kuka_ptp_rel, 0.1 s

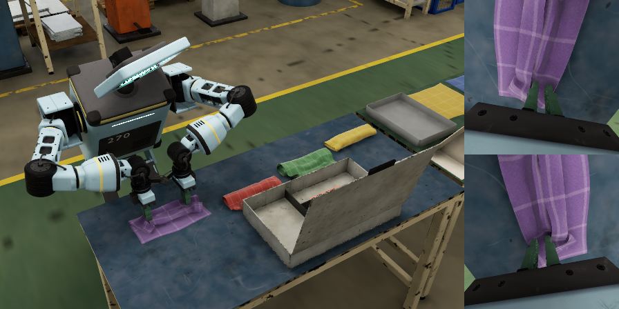R joints 125 29 -101 116 83 -79 -3, 451 -88 24, 10 1 -99, 99 0 10, 14. L joints 135 23 -111 113 88 -71 -1, 452 70 25, 11 1 -99, -99 1 -10, 14. Torso joints 340. Base. Camera 1707 -473 1272, -68 41 -61, 52 86 -1

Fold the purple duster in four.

R: PTP_REL {A1 -0.24, A2 -0.03, A3 -0.16, A4 0.01, A5 -0.32, A6 0.15, A7 0.06}
R: GRIP(11.3)
L: PTP_REL {A1 -0.32, A2 -0.09, A3 -0.18, A4 -0.08, A5 -0.38, A6 0.18, A7 0.12}
